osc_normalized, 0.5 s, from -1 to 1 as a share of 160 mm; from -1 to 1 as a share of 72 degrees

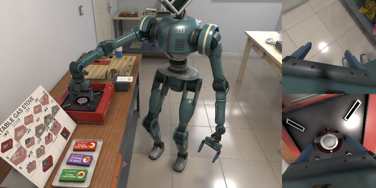R 597 -351 900, 1 0 -100, -46 89 0, 109. L 224 370 467, 51 -17 -84, -35 -94 -2, 110. Base. Camera 1327 548 1618, -71 -46 -53, -54 84 -1

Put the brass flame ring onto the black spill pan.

[-0.504, -0.175, 0.125, -0.023, 0.047, -0.036, -0.35, 0.000, 0.000, 0.000, 0.000, 0.000, 0.000, -1.00, 0.000, 0.000, 0.000]
